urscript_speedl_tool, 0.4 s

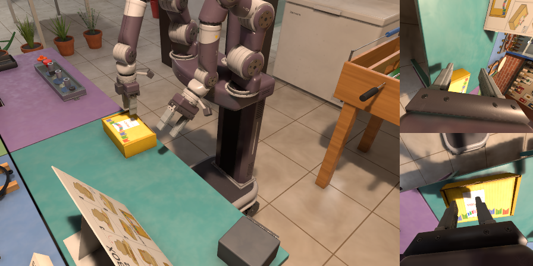R -260 654 999, -4 100 -2, 59 0 -81, 42. L -99 630 831, -58 70 -42, -56 -72 -41, 60. Base. Camera 765, 1 61 79, 100 -2 0

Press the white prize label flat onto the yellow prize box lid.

speedl(in_tool([0.024, -0.148, -0.080, -0.01, -0.10, 0.00]), a=5) # right
rq_move(92) # right
speedl(in_tool([-0.001, 0.000, 0.000, 0.00, 0.00, 0.00]), a=5) # left
rq_move(92) # left
set_base([0.000, 0.000, 0.000])
